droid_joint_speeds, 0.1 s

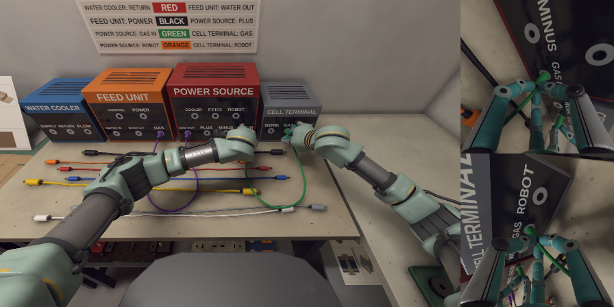R joints 49 42 -50 103 48 -71 -102, 664 -228 65, 81 15 -56, -58 20 -79, 7, tips 0 -11 144, 8 8 145, -8 8 145. L joints 66 8 -79 87 40 -87 -66, 663 -61 55, 81 -15 -57, 59 21 78, 6, tips 0 11 144, 9 -7 145, -8 -7 145. Torso joints 340. Base. Head 0 45. Camera 100 -2 528, 71 0 -70, 0 -100 0

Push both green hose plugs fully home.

[0.00, 0.02, 0.00, 0.05, 0.00, -0.02, 0.03, 1.00, 0.000, -0.103, 0.042, 0.140, 0.087, 0.080, -0.141, 0.077, 0.080, 0.00, 0.01, 0.01, 0.05, 0.00, -0.05, 0.02, 1.00, 0.000, 0.112, 0.052, 0.140, -0.077, 0.080, -0.141, -0.087, 0.080, 0.000, 0.000, 0.000, 0.00, 0.00, 0.00]
